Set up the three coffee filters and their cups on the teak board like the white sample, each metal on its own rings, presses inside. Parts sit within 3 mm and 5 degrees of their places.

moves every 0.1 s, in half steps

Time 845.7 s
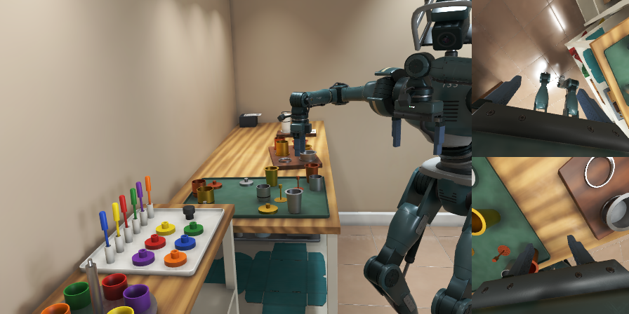C515 R560611658500600501541500591065e610560713 L615574516500600500447500585110e674530473

R516504395
R516504393
R516504395
R516504395
R516504405
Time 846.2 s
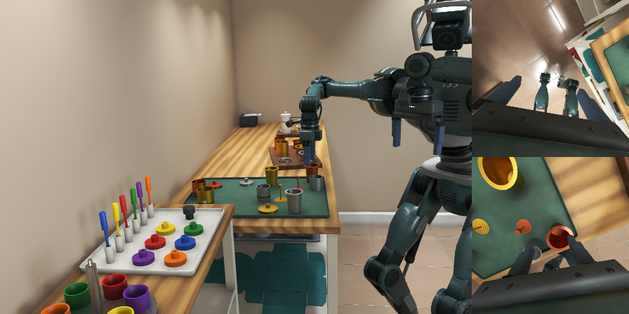C515 R564613629500600501541499591065e587549699 L615574516500600500447500585110e674530473

R513502421498500500497e439468438
R508500442e457474450
R504500462
R502502482
hold
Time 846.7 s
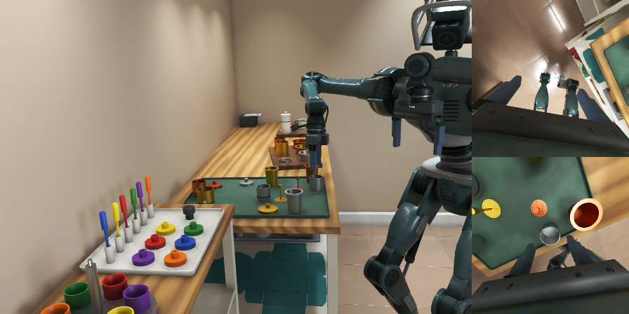C515 R566613615500600500541500591062e576544688 L615574516500600500447500585110e674530473

hold
hold
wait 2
R500514502
R500530502
R500548500
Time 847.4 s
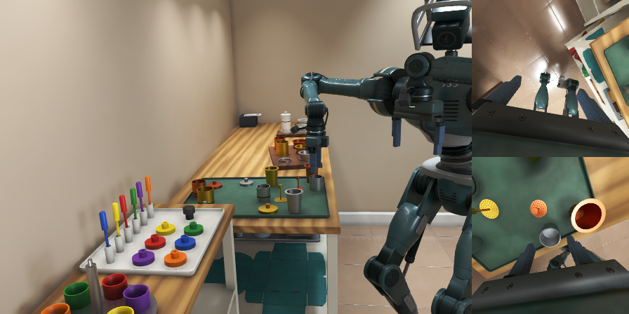C515 R566616615500600500541500591062e576545688 L615574516500600500447500585110e674530473

R500556498
R500548500
R500532500500498500500
R500514500
R500504500500500500500
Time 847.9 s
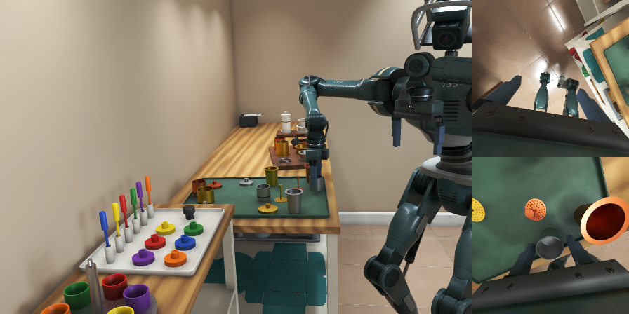C515 R566627615500600500540500592062e574547686 L615574516500600500447500585110e674530473

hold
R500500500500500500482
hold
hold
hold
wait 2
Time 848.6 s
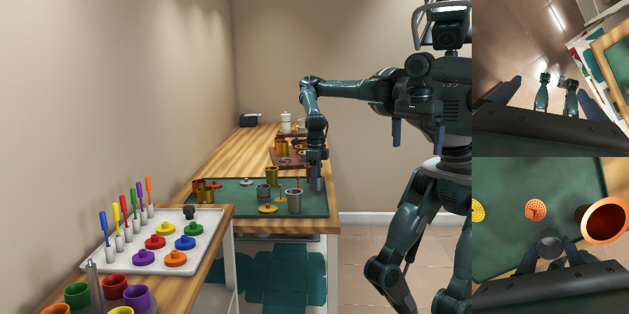C515 R566627615500600500540500592047e574547686 L615574516500600500447500585110e674530473

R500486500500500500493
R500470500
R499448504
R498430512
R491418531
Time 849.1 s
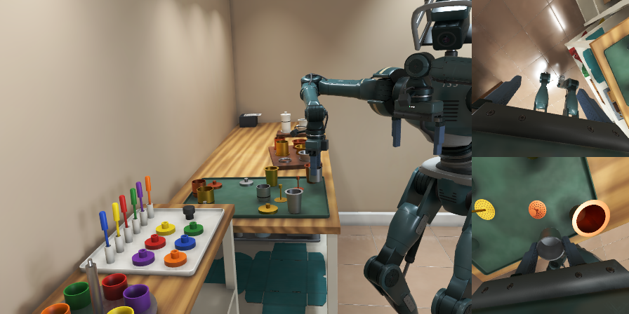C515 R566616616500600500540500592047e577546689 L615574516500600500447500585110e674530473

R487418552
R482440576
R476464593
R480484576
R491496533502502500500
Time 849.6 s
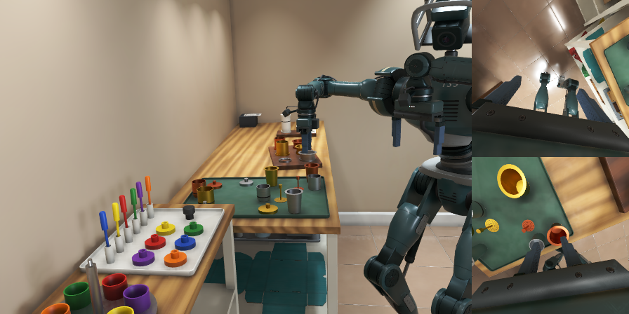C515 R561602634500600499540501591040e592550703 L615574516500600500447500585110e674530473

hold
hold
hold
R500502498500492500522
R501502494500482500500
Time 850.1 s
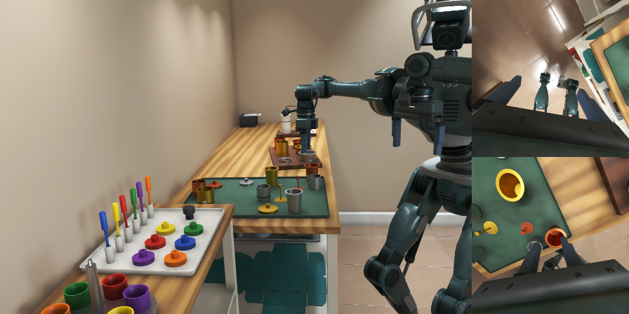C515 R561602635500600500539500592041e592550703 L615574516500600500447500585110e674530473

R502504490500474500500
R502508488500468500500
R503510484500466500500
R506512481500466500500
R507514477500466500500
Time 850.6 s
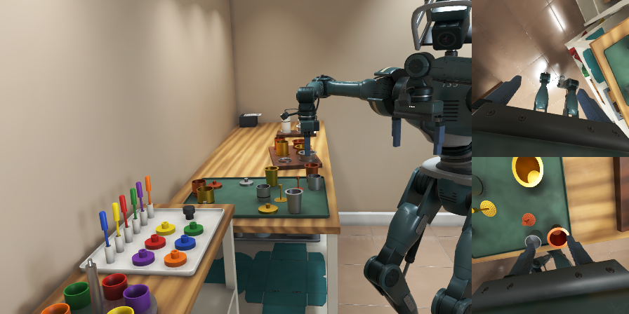C515 R562604632500600500514500599062e589549701 L615574516500600500447500585110e674530473

R506516473500466500500
R507518469500468500500
R509520467500466500500
R509518469500466500500
R508518473500466500500
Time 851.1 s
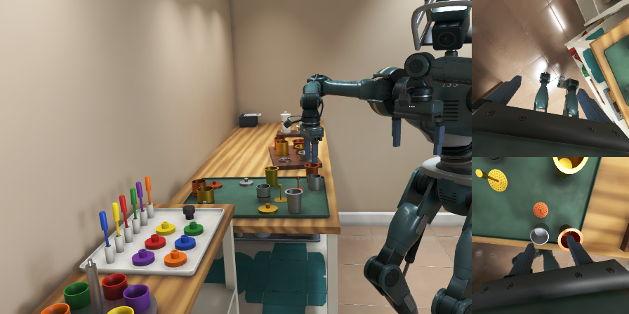C515 R564609624500600500479500598062e583547696 L615574516500600500447500585110e674530473

R505514475500468500500
R505512478500468500500
R504510482498468500500e489490485
R503508486498468500500
R502504490500472502500
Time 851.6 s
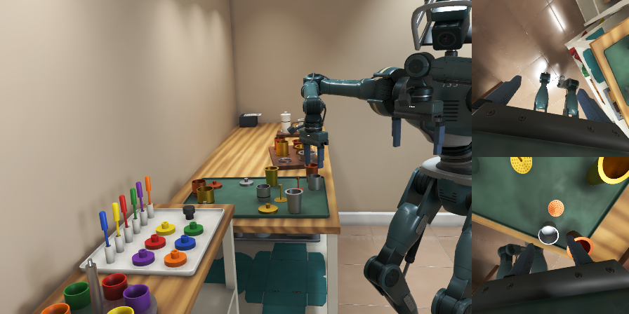C515 R565612619500600500453500588062e579546691 L615574516500600500447500585110e674530473

R501504494500478500500
R501502496500488500500
R500500498500496500500
R500500500
hold
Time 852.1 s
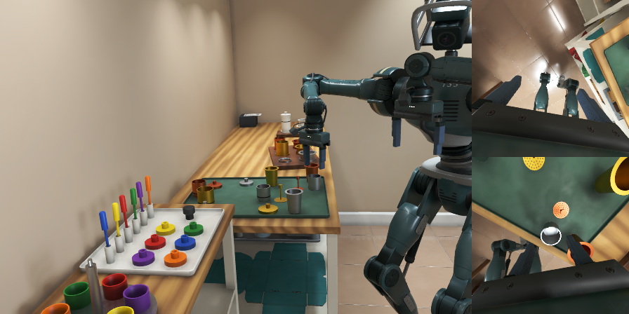C515 R565613617500600500441500581062e578546690 L615574516500600500447500585110e674530473

R500504500
R500516502
R500530502
R500546502
R500554500
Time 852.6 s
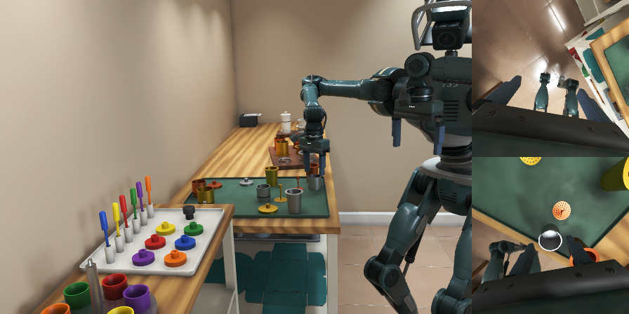C515 R565621618500600500442500581062e577547690 L615574516500600500447500585110e674530473

R500546500
R500532500
R500516500
R500506500
hold
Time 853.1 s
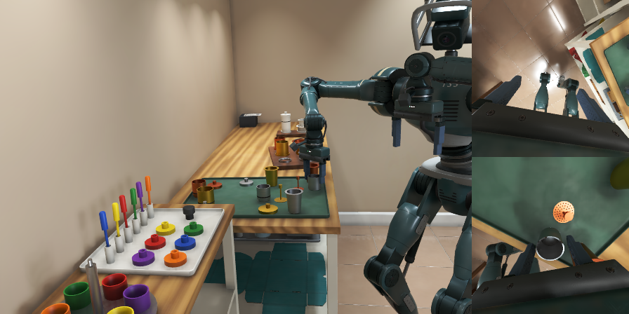C515 R565627618500600500441500581062e576549688 L615574516500600500447500585110e674530473

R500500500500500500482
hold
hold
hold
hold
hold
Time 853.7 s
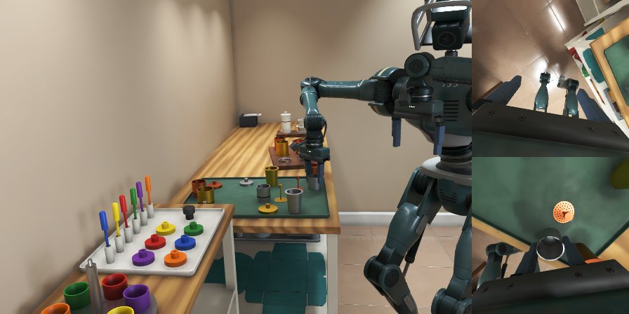C515 R565627618500600500441500581047e576549688 L615574516500600500447500585110e674530473

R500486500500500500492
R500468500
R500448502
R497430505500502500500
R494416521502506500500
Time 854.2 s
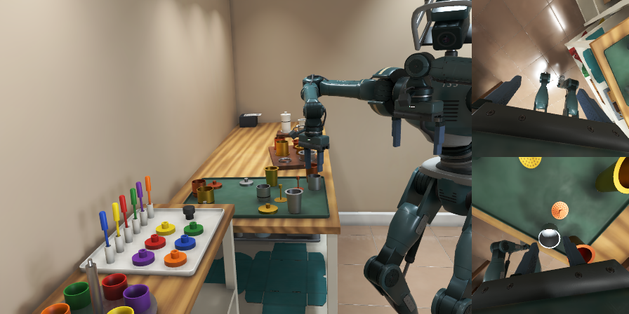C515 R565614619500600500442500582046e578547691 L615574516500600500447500585110e674530473

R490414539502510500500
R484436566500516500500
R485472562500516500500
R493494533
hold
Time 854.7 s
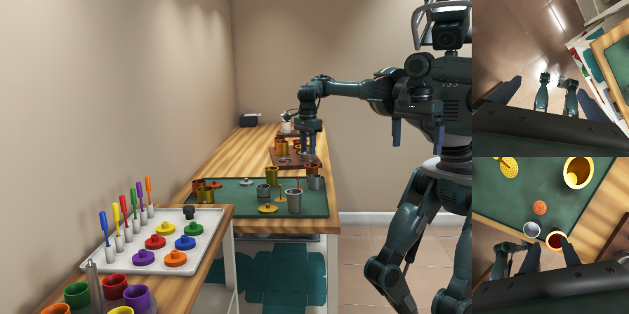C515 R562603630499600500451500587039e588549701 L615574516500600500447500585110e674530473

hold
R502510488500494500523
R507520475500488500500
R511532457500482500500
R513542446500476500500
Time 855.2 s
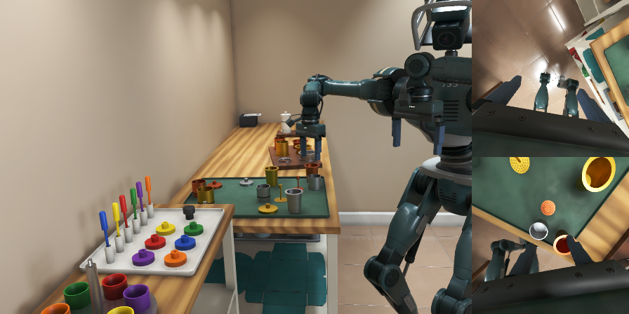C515 R564608623499600500442500582062e584548697 L615574516500600500447500585110e674530473

R512538451500478500500
R509524467500486500500
R504512482500492500500
R501504494
hold
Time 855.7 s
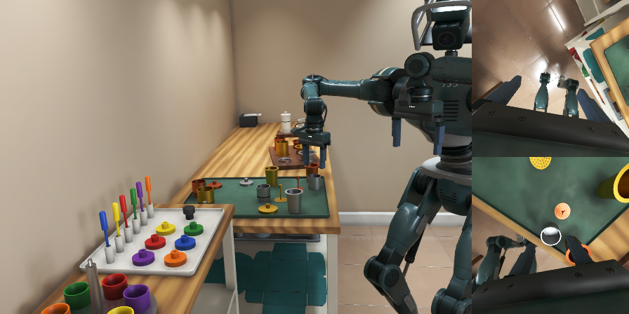C515 R565613617500600500434499575062e578547690 L615574516500600500447500585110e674530473

hold
R500514502
R500532502498502500500
R500548502
R500556502
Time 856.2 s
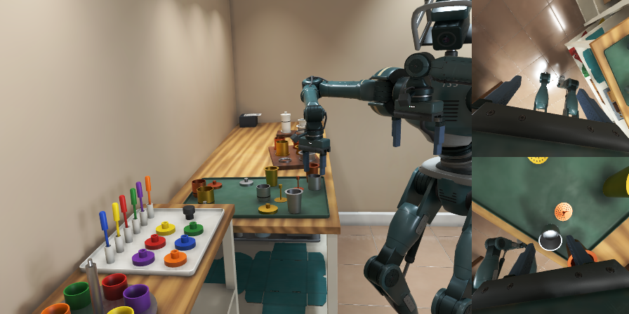C515 R565620618500600500435500576062e578549690 L615574516500600500447500585110e674530473

R500546500
R500532500
R500516500
hold
hold
R500500500500500500474
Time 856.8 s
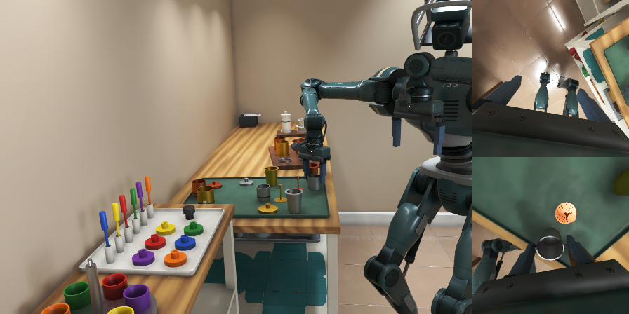C515 R565627618500600500435500576062e577551689 L615574516500600500447500585110e674530473

hold
hold
hold
hold
hold
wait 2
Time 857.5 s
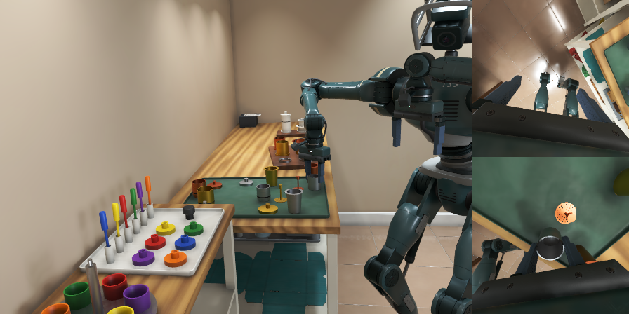C515 R565627618500600500435500576047e577551689 L615574516500600500447500585110e674530473

R500486500
R500468500
R500446500
R499428504e512482513
R497412516500504498500e519478518
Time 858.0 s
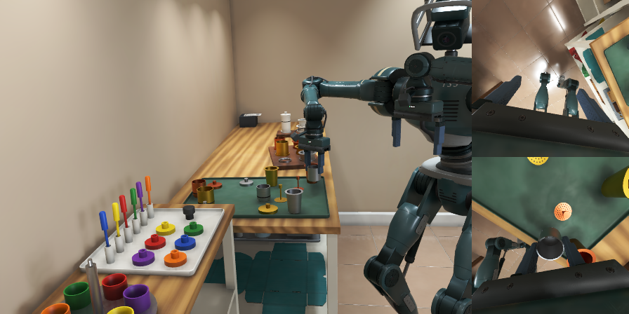C515 R565616618500600499435500576047e579548691 L615574516500600500447500585110e674530473

R492408529500510500500
R485436560500518500500
R477472589500524500500
R472492604500528500500
R471498608502530500500
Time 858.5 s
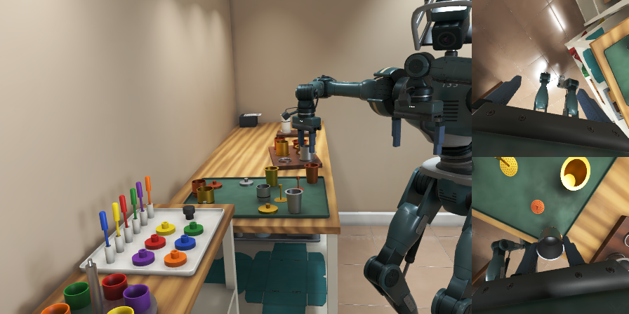C515 R560602636500600499450501586047e593551704 L615574516500600500447500585110e674530473

R472502606502530500500
R472502606502530498500
R472500604502530500500e554524524
R472500606502530500500e553526521
R472502606500530500500e544518515
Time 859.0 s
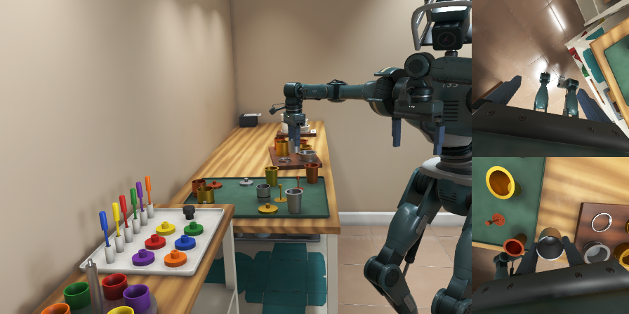C515 R553602665500600499476500597047e609558713 L615574516500600500447500585110e674530473

R472506606500530500500e536512512
R472514603502528500500e527510508
R473520601502528500500e518510504
R478530587502524500500
R481540570502520500500
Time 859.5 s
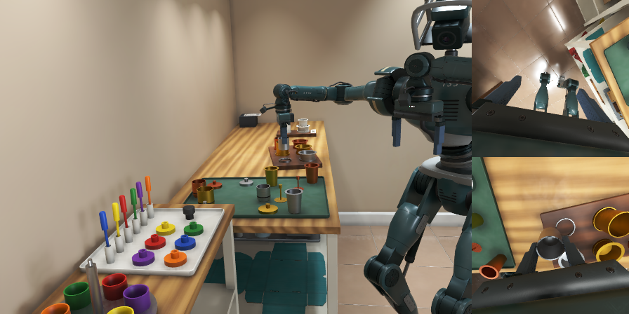C515 R546607692500600499502501600047e616560715 L615574516500600500447500585110e674530473

R487538540500512500500
R494530517
R497516504
hold
hold
